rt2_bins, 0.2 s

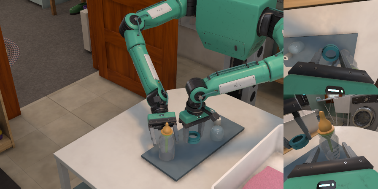R 762 122 81, 63 69 -35, 73 -68 -1, 78. L 708 210 117, 1 -1 -100, 94 -35 1, 57. Base. Camera 1698 809 1065, -63 -54 -55, -64 77 -2

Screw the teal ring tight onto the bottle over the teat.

0 135 136 124 128 126 128 74 136 119 162 127 130 182 151 128 128 128
